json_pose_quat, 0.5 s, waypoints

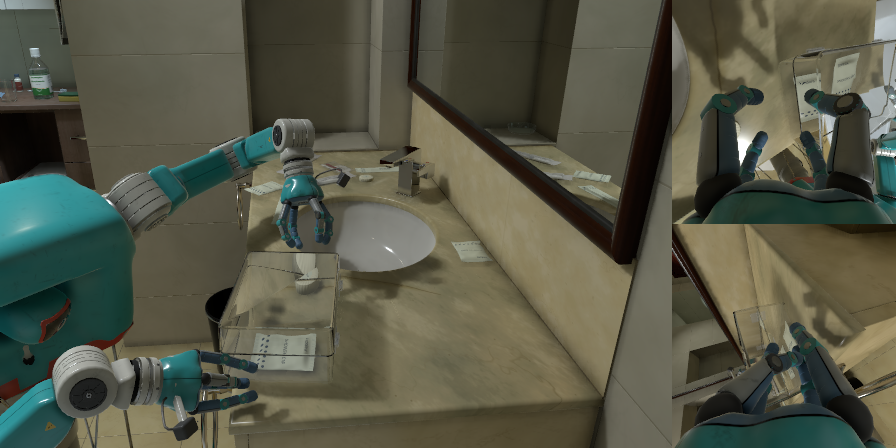R 532 127 52, 37 86 -36, -80 10 -59, 0, tips 0 19 112, 18 0 131, 0 23 131, -18 0 131. L 363 454 103, 43 -30 -85, 85 -18 50, 62, tips 0 38 123, 37 0 123, 0 -38 123, -37 0 123. Camera 1040 -292 583, -58 71 -40, 78 63 0
{"right": {"position": [0.532, 0.127, 0.052], "rotation": [0.550, -0.658, 0.497, 0.133], "gripper": 0.000, "thumb": [0.000, 0.019, 0.112], "index": [0.018, 0.000, 0.131], "middle": [0.000, 0.023, 0.131], "ring": [-0.018, 0.000, 0.131]}, "left": {"position": [0.363, 0.454, 0.103], "rotation": [0.261, 0.764, 0.584, 0.085], "gripper": 0.062, "thumb": [0.000, 0.038, 0.123], "index": [0.037, 0.000, 0.123], "middle": [0.000, -0.038, 0.123], "ring": [-0.037, 0.000, 0.123]}}

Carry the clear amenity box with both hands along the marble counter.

{"right": {"position": [0.528, 0.125, 0.051], "thumb": [0.000, 0.021, 0.111], "index": [0.018, 0.000, 0.130], "middle": [0.000, 0.020, 0.130], "ring": [-0.018, 0.000, 0.130]}, "left": {"position": [0.362, 0.464, 0.080], "rotation": [0.288, 0.739, 0.606, 0.067], "thumb": [0.000, 0.037, 0.123], "index": [0.038, 0.000, 0.123], "ring": [-0.038, 0.000, 0.123]}}
